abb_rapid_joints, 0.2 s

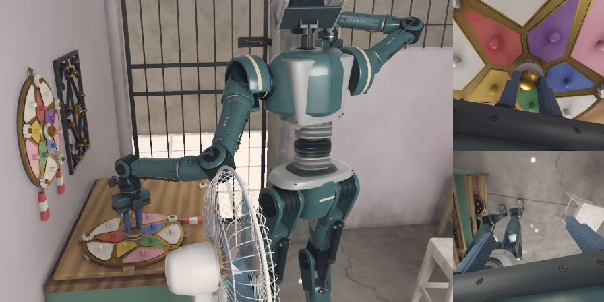R joints -2 113 32 128 -54 97 -132, 285 -304 455, 0 0 -100, 0 -100 0, 110. L joints -51 32 53 98 -124 83 -24, 86 601 61, 0 0 -100, 23 -97 0, 27. Torso joints 491. Base. Camera -1118 867 753, 84 -42 -34, -45 -89 -1
T_ROB_R: MoveAbsJ [-2.5,112.5,32.4,128.1,-54.0,97.1,-132.4], vmax, fine, tool0;
T_ROB_R: g_MoveTo 110.0;
T_ROB_L: MoveAbsJ [-51.2,32.4,53.2,97.7,-124.0,82.7,-23.9], vmax, fine, tool0;
T_ROB_L: g_MoveTo 27.3;
Set_torso [491.3];
Set_base [0.0,0.0,0.0];

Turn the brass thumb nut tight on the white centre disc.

T_ROB_R: MoveAbsJ [-2.4,112.5,32.4,128.1,-54.0,97.2,-132.4], vmax, fine, tool0;
T_ROB_L: MoveAbsJ [-51.7,32.4,53.1,97.8,-123.8,82.3,-50.5], vmax, fine, tool0;
T_ROB_L: g_MoveTo 22.0;
Set_base [0.1,0.0,0.0];
